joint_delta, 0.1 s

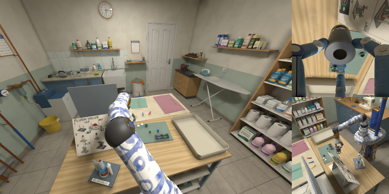R joints -45 44 -54 76 36 77 17, 582 124 1071, 1 0 -100, 90 -44 1, 50, tips 0 -33 146, 27 16 146, -29 18 146. Torso joints 575. Base. Camera 27 128 1624, 83 -22 -51, -25 -97 0

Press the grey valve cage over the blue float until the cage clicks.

R408468469554490495541485t500535482i459476471m542474471 B500500500
